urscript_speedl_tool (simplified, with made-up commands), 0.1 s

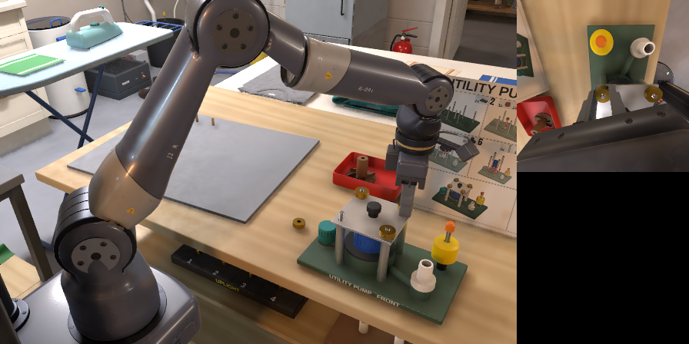R 251 520 707, 0 100 0, -32 0 -95, 24. Base. Camera 651, -2 53 85, 100 4 0

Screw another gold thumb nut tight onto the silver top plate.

speedl(in_tool([0.000, 0.000, 0.000, 0.00, 0.00, 1.33]), a=5)
rq_move(255)
set_base([0.000, 0.000, 0.00])
